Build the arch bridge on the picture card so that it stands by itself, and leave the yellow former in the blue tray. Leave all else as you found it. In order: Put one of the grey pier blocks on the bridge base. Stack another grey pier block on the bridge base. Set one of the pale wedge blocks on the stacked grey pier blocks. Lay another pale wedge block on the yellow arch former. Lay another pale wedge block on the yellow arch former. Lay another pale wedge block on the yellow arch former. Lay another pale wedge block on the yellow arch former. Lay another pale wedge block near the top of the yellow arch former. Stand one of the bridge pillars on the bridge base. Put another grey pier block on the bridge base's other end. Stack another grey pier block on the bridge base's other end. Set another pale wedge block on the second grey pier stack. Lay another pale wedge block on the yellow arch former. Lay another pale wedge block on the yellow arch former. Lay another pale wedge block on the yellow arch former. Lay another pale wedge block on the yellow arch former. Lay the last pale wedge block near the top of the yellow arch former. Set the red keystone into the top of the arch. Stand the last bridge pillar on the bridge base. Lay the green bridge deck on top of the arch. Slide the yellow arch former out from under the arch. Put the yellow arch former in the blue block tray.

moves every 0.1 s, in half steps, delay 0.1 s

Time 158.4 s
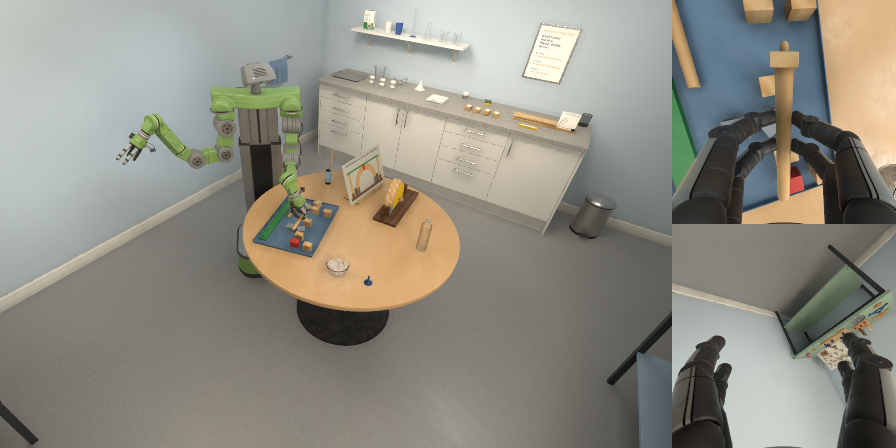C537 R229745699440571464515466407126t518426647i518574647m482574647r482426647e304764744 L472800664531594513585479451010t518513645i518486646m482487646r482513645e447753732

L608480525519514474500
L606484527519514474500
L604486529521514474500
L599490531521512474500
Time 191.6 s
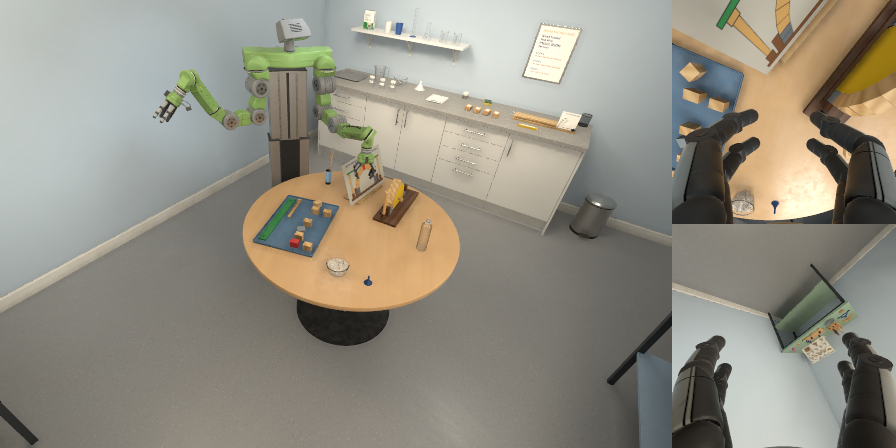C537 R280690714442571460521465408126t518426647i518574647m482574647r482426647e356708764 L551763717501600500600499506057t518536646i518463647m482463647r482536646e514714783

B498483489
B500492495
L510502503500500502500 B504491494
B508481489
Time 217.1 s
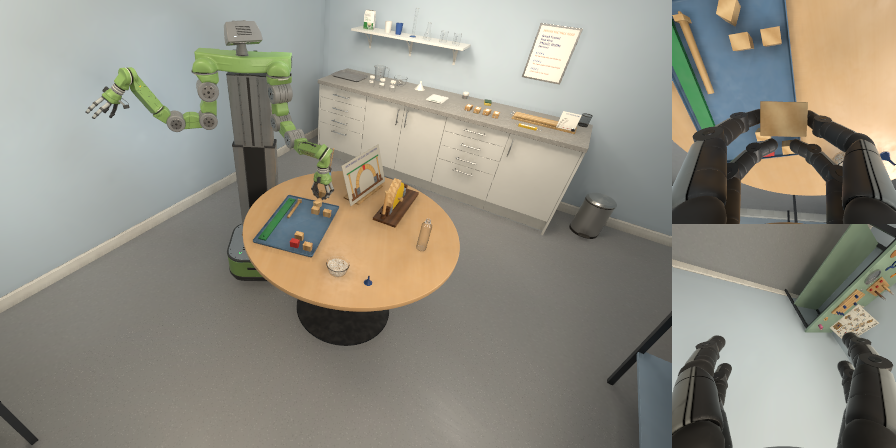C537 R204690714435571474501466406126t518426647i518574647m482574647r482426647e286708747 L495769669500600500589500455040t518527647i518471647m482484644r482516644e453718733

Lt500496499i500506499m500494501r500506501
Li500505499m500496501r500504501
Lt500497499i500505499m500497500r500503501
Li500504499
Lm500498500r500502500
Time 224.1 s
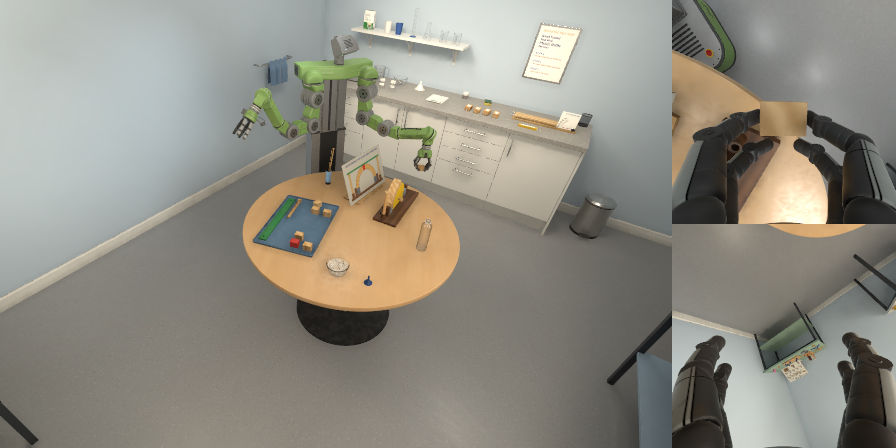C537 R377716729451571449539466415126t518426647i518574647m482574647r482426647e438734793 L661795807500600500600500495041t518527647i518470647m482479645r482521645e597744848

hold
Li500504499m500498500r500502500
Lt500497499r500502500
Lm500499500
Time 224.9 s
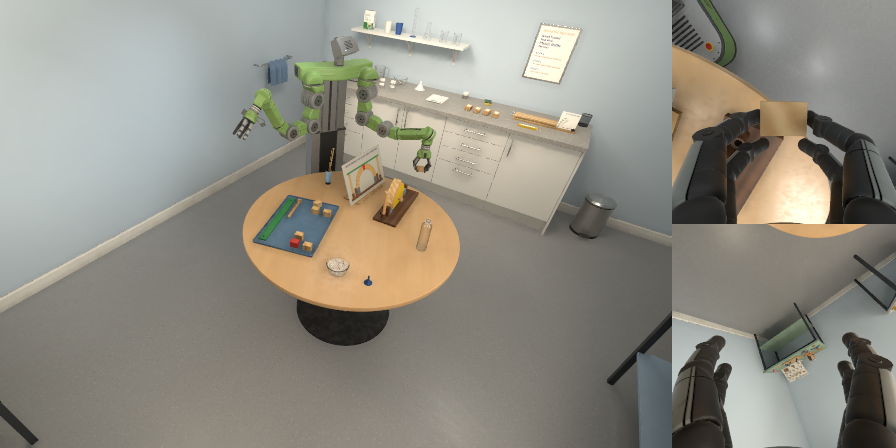C537 R377716729451571449539466415126t518426647i518574647m482574647r482426647e438735793 L659795805498600493600501493041t518528647i518470647m482475646r482525646e596745849

L463500468467512511500t500493498i500511497m500505499r500495499
L462500464465512510500t500494499i500509498m500501500r500499500
L464500464463512510500t500495499i500507499m500497501r500502501
L463502466463512512500t500496499i500506499m500496501r500504501
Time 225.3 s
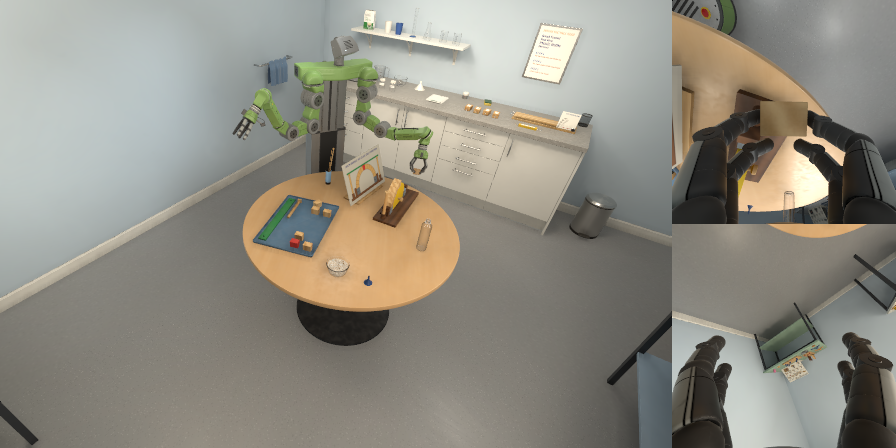C537 R377716729451571449539466415126t518426647i518574647m482574647r482426647e438735793 L651795796490595470598505483040t518528647i518471647m482480645r482520645e592748853

L463502466463512512500t500496499i500505499m500496501r500504501
L464502464463512510500t500497499i500505499m500497501
L464502464463512510500i500504499r500502500
L464502464465512512500
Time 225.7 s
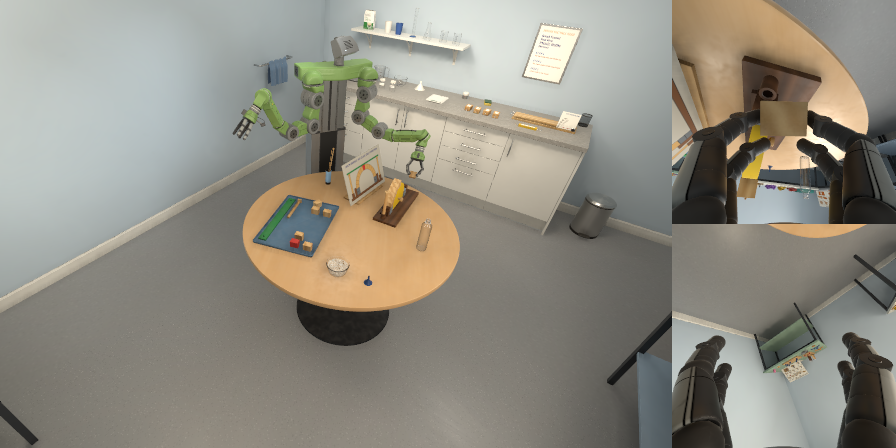C537 R377716729451571449539466415126t518426647i518574647m482574647r482426647e438735793 L643796787480582447596506473041t518528647i518471647m482476646r482524646e589752856

L462502464465512512500t500495499i500507499m500502500r500498500
L462502464463512510500t500492499i500511498m500505499r500495499
L461504466463512510500t500492498i500512497m500506498r500494498
L463504466463512510500t500493498i500510497m500503498r500497499
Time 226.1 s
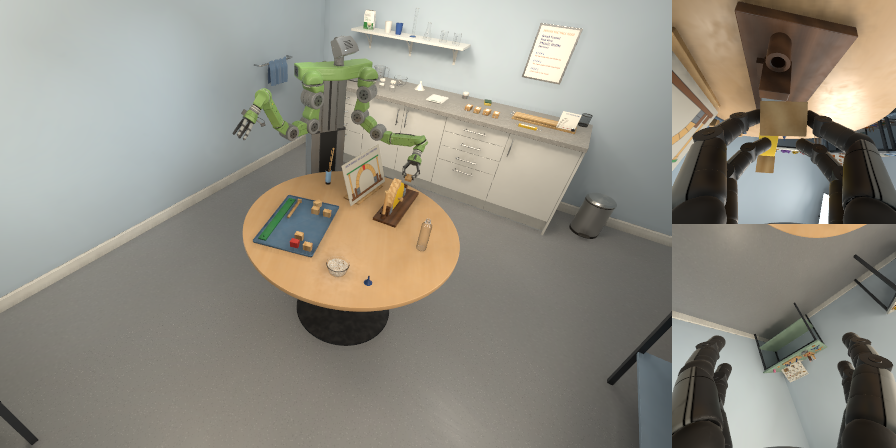C537 R377716729451571449539466415126t518426647i518574647m482574647r482426647e438735793 L635796779469564430593505463040t518527647i518471647m482478646r482522645e587756858

L465504466465512510500t500495499i500508498m500499500r500501500
L467504466469510511500t500496499i500506499m500496501r500503501
L475502473475508509500m500496501r500504501
L482500484481506506500t500496499i500505499m500496501r500504501
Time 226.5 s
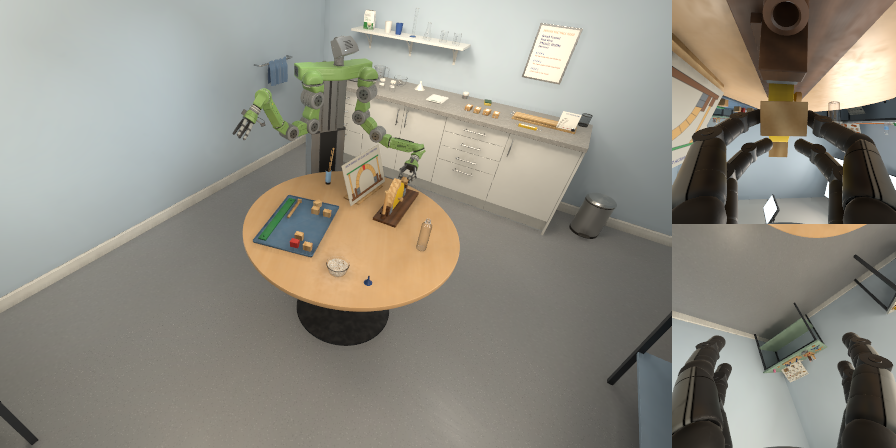C537 R377716729451571449539466415126t518426647i518574647m482574647r482426647e438735793 L628796771458544420589502455041t518528647i518471647m482478645r482521645e586759857

L491498493t500497499i500505499
L496500500496500502500
Lt500495499i500508499m500502500r500498500
Lt500492498i500511497m500506498r500494498
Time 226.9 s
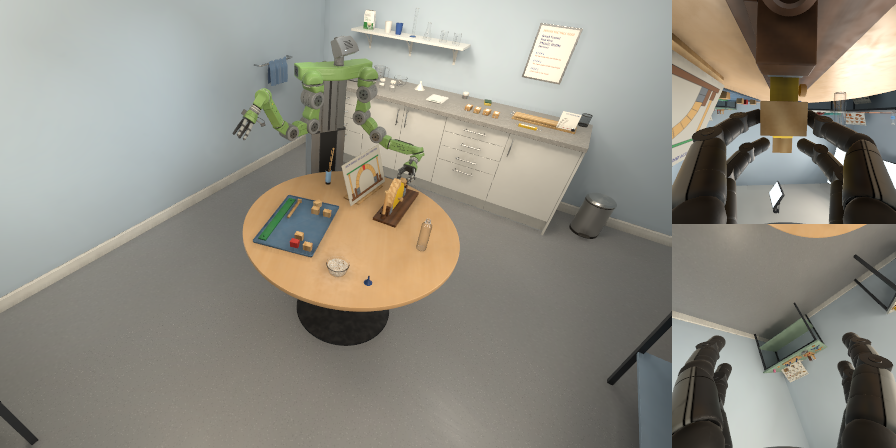C537 R377716729451571449539466415126t518426647i518574647m482574647r482426647e438735793 L626796769456537418588500453041t518528647i518470647m482476646r482524646e587760857

Lt500490498i500514497m500508498r500492498
L500510500t500491498i500512497m500505499r500495499
L498522498t500493498i500509498m500499500r500500501
L498526498t500495499i500507499m500496501r500504501
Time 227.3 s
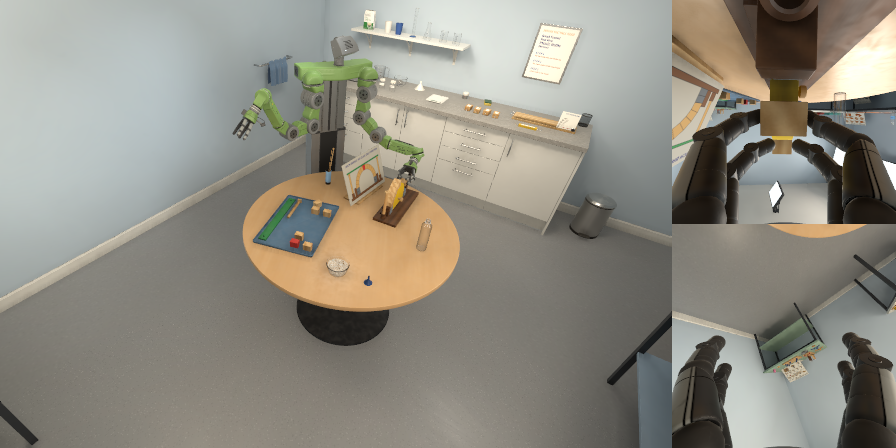C537 R377716729451571449539466415126t518426647i518574647m482574647r482426647e438735793 L626797768456537418588501453040t518527647i518471647m482482644r482518644e587760857

L500524498498500498500t500496499i500506499m500495501r500505501
L500520502i500505499m500496501r500505501
L500518504t500497499m500496501r500504501
L502514504i500505499
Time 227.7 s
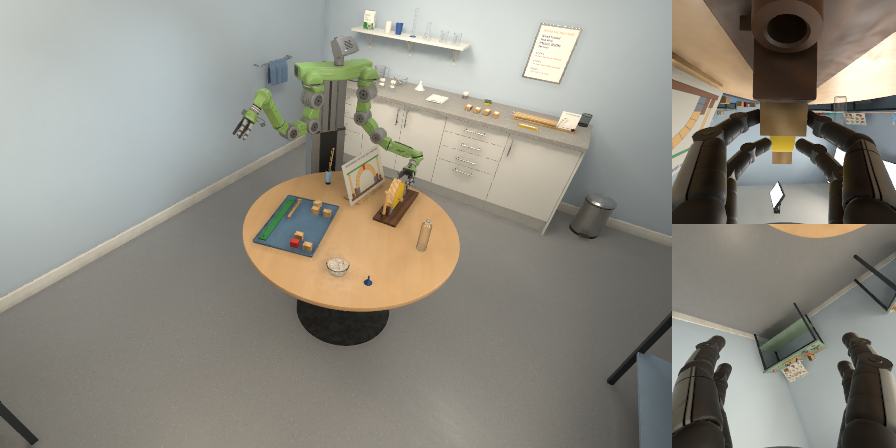C537 R377716729451571449539466415126t518426647i518574647m482574647r482426647e438735793 L625802768456537418588499453041t518528647i518470647m482477645r482523646e587761856

L502512504t500496499i500506499m500499500r500501500
L502508504t500494499i500509498m500503499r500496499
Lt500491498i500513497m500508498r500492498
Li500514497
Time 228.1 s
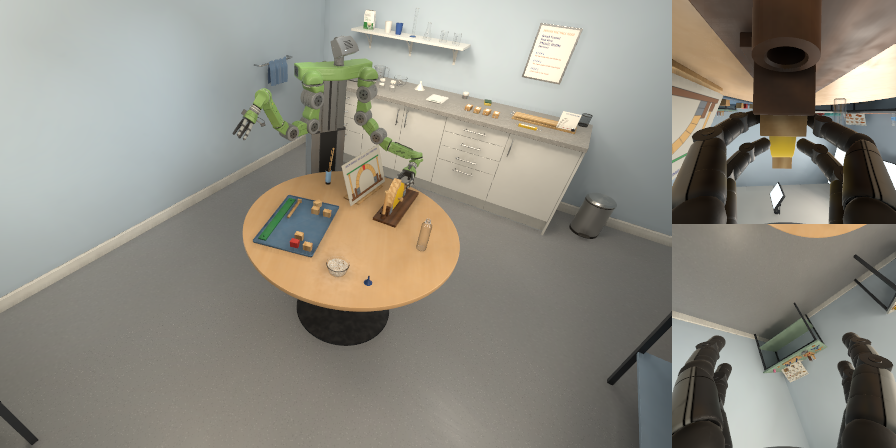C537 R377716729451571449539466415126t518426647i518574647m482574647r482426647e438735793 L626805768456537418588499453041t518528647i518471647m482477645r482523646e588762856

Lt500493498i500511497m500503499r500497499
Lt500495499i500508498m500499500r500501500
Lt500498500i500503500
Lt500501500i500499500
Li500499500m500498500r500502500
Lt500502500i500498500m500497501r500503501
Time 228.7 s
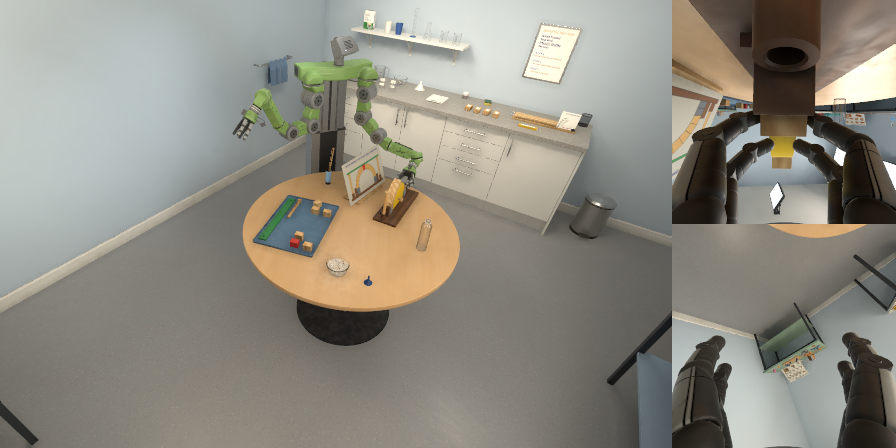C537 R377716729451571449539466415126t518426647i518574647m482574647r482426647e438735793 L626805768456537418588499453043t518529647i518469647m482481644r482519644e588762856

Lt500502500i500498500m500496501r500504501
Lt500505500i500495500m500493501r500507501
Lt500505500i500495500m500489501r500511501
Li500497500m500490501r500511501
Li500500499m500492501
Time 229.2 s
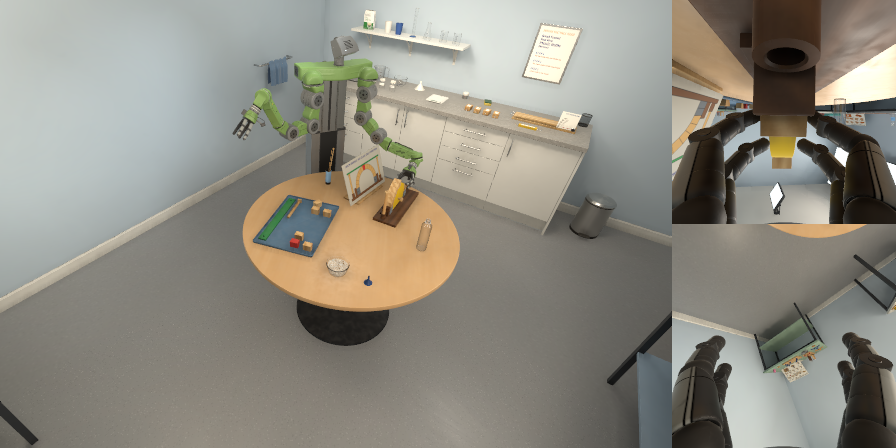C537 R377716729451571449539466415126t518426647i518574647m482574647r482426647e438735793 L626805768456537418588499453051t518533647i518466647m482474645r482526646e588762856

Li500501500
hold
Lr500501500
hold
Lr500501500
L502498504t500502500i500498500m500498500r500503500
L505488511m500497500
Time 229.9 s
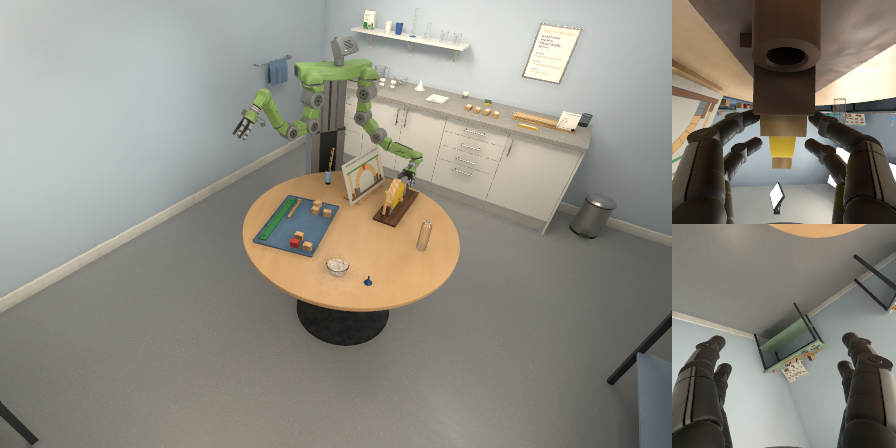C537 R377716729451571449539466415126t518426647i518574647m482574647r482426647e438735793 L626805768456537418588499453053t518535647i518466647m482466646r482534646e588762856

L510474521
L517458532
L520442536502500500500
L513422526506498499500
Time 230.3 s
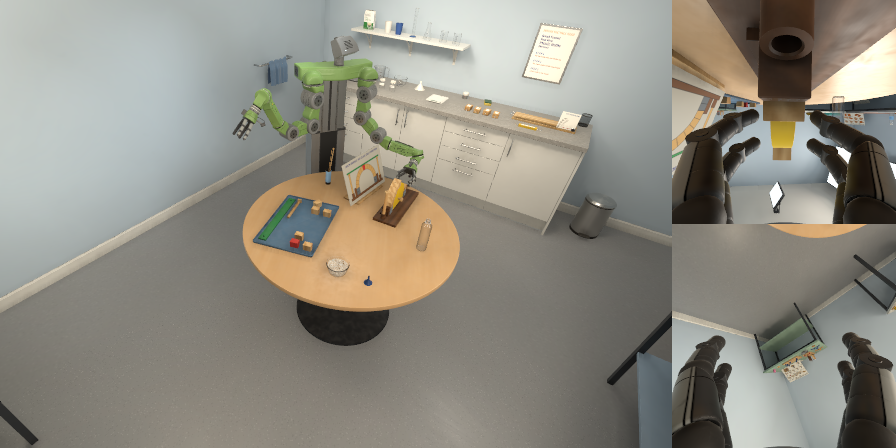C537 R377716729451571449539466415126t518426647i518574647m482574647r482426647e438735793 L628800772457537418588499453056t518536647i518464647m482464646r482536646e587761858

L503404508508496497500
L496392496511496495500
L495390491511496493500
L495390489513496493500
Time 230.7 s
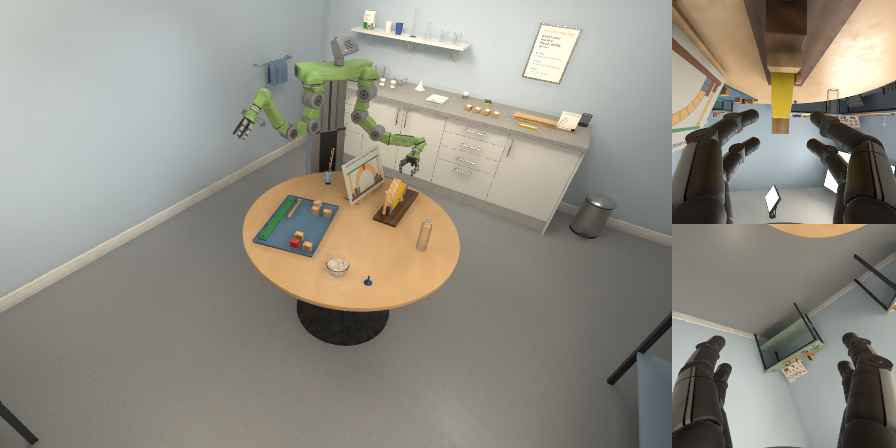C537 R377716729451571449539466415126t518426647i518574647m482574647r482426647e438735793 L629781775460543419590500456056t518536647i518464647m482463646r482536646e585757859

L495390489515496496500
L494398485519494494500
L492408481523490490500
L490432477529488489500
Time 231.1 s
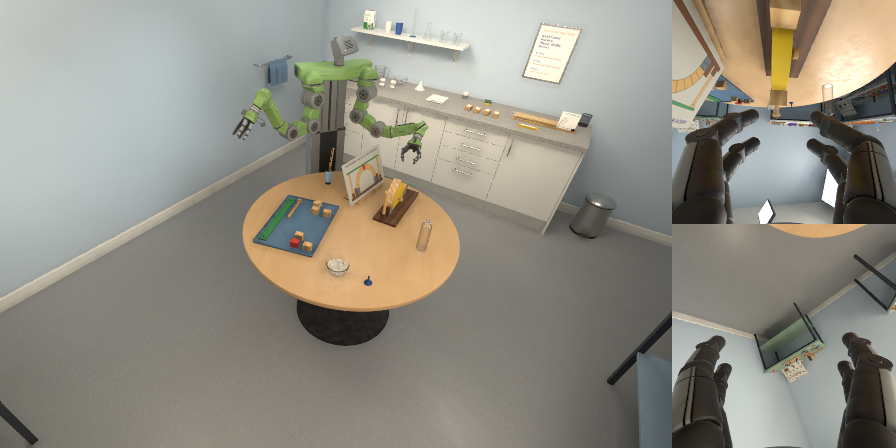C537 R377716729451571449539466415126t518426647i518574647m482574647r482426647e438735793 L628759772466554423592500460056t518536647i518464647m482463646r482536646e586749857

L488458477531488489500
L489478475531488489500
L491490475532488487500
L491496475534488487500
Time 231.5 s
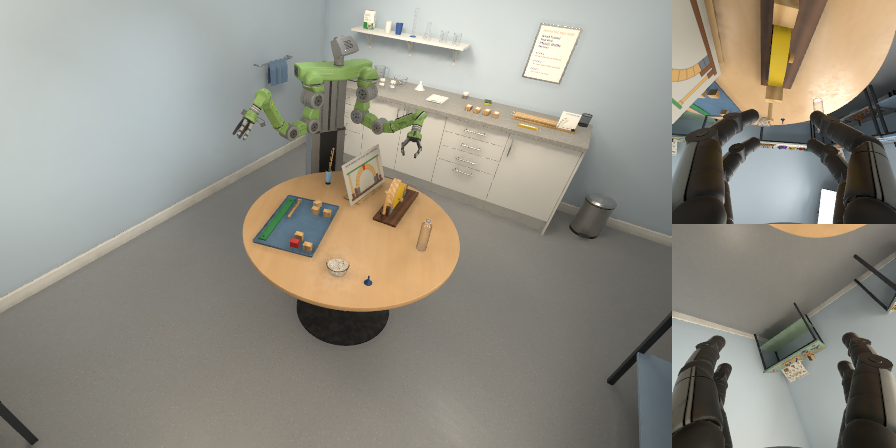C537 R377716729451571449539466415126t518426647i518574647m482574647r482426647e438735793 L626749767478573435595501469056t518536647i518464647m482463646r482536646e587741850

L491496475533486489500
L490496477531486491500
L490498479531488491500
L492496483525490493500
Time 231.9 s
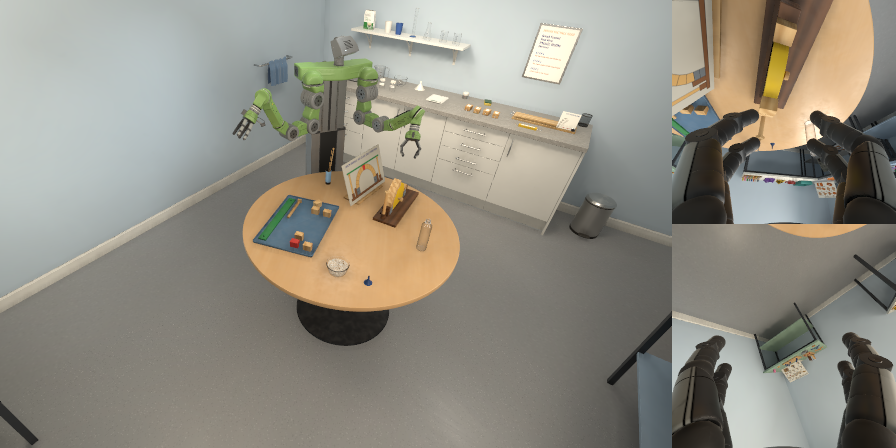C537 R377716729451571449539466415126t518426647i518574647m482574647r482426647e438735793 L625749762489588453598500478056t518536647i518464647m482463646r482536646e587733841

L495496487517492496500
L498498496508496497500
hold
L500500504500500500500
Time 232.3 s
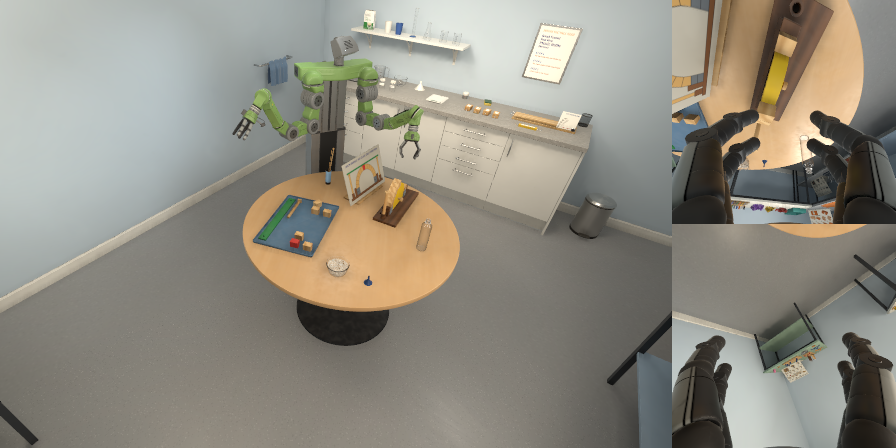C537 R377716729451571449539466415126t518426647i518574647m482574647r482426647e438735793 L623749759495594465599499484056t518536647i518464647m482463646r482536646e587728835

hold
hold
L502498502 B500496499
L502498502 B500487497
